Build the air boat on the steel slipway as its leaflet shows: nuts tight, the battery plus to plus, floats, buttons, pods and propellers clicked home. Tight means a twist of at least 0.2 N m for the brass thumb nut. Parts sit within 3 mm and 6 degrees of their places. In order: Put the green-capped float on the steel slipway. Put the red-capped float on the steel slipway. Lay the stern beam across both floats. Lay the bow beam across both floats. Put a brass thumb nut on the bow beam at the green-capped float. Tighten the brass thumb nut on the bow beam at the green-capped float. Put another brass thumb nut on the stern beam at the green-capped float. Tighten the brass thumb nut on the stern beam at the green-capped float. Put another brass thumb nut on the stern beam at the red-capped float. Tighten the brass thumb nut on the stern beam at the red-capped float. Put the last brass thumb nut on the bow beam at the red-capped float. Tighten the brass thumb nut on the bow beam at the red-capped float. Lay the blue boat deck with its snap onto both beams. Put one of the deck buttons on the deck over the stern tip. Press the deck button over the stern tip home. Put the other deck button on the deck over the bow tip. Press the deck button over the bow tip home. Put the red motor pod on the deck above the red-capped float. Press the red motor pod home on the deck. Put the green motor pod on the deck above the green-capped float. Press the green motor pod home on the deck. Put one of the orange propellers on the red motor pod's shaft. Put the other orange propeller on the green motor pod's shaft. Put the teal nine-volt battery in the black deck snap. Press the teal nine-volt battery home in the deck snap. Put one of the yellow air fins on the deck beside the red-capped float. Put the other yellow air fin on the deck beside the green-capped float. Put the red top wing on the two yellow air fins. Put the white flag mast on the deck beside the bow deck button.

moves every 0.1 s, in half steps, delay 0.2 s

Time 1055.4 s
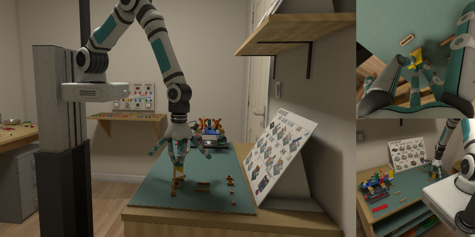C509 R500574479500600501487501401003t500489647i611464631m506506649r494507648l388464630e458425511

R498470500500498498500i494502505l506502505
R498458502500494498500i494502504l506502505
R501444508500490500500r509489491l506502504
R511424527500482502500i497501502l506502504
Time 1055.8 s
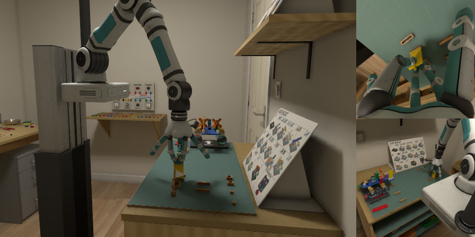C509 R500571479500600501487501401002t500491646i604466637m506507647r494507647l395466636e456423511

R525410549500472500500i495502503l507502504
R538418579500460500500i494502504m491490492l507502504
R548438600500452500500
R554458612500448502500i496501502l505502503
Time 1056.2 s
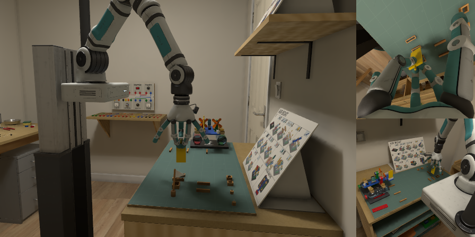C509 R503556485500600501501501400002t500491646i599468640m506507647r494507647l402468641e451413519

R558470615500446502500
R560478617502446500500
R558486617502446500500i498501501m492490492l502500501
R558490617502446498500
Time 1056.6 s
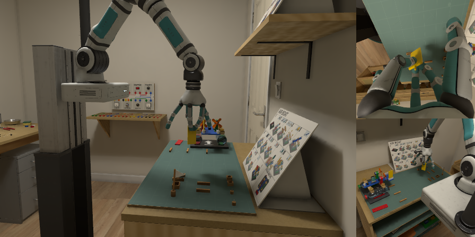C509 R516546508499600500539500408002t500491646i593470644m506507647r494507647l409471644e452408533

R558492617502446498500
R558494617500446500500
R558496619500446500500
R560496617502446498500
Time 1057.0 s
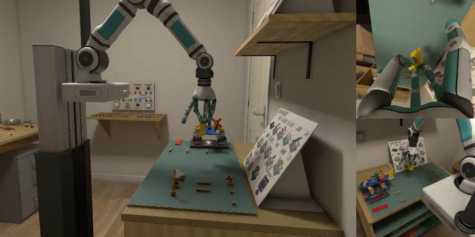C509 R529543534499600500573501431002t500491646i591470644m506507647r494507647l410471645e457410545

R558498615502448498500
R554498610502450500500
R550498600502454500500
R536504572502466498500i499500500m492491493r510488491
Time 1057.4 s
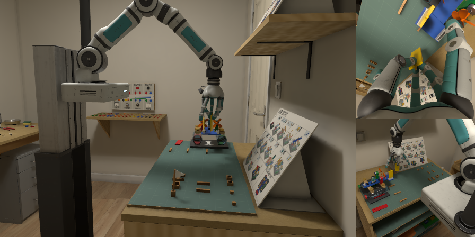C509 R543543560499600499594501466002t500491646i591471645m506507647r494507647l410470645e464416556

R522508543500478498500
R506506517
R500500504502498498500i499500500
hold
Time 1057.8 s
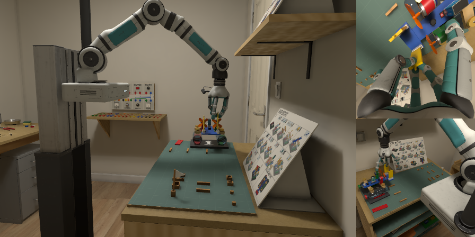C509 R552544577499600499600501493002t500491646i590471645m506507647r494507647l410470645e469423564

hold
hold
hold
R498498496500500500500
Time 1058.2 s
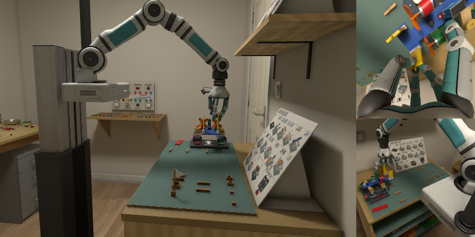C509 R552545578500600500600500494002t500491646i589471645m506507647r495507647l410470645e470423564

R497498494
hold
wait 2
R498498498498500498500t501512493m492492494r511488490
R500502498496500496500
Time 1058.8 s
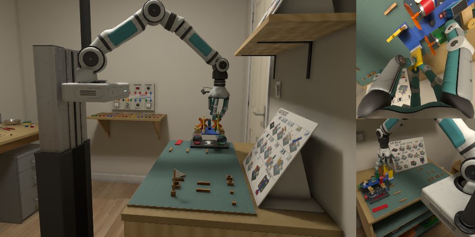C509 R552545577499600499600501494002t500491646i589471645m506507647r495507647l410470645e470423564

R500504498
R498506498498502500500
R498506498
R496506498
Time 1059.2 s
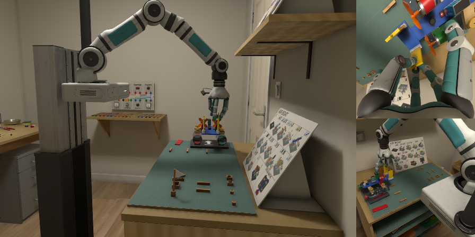C509 R552546577501600498600499494002t500492646i589471645m507508648r495507647l410470645e469423565

R496504498
R496502498
R498500498
hold
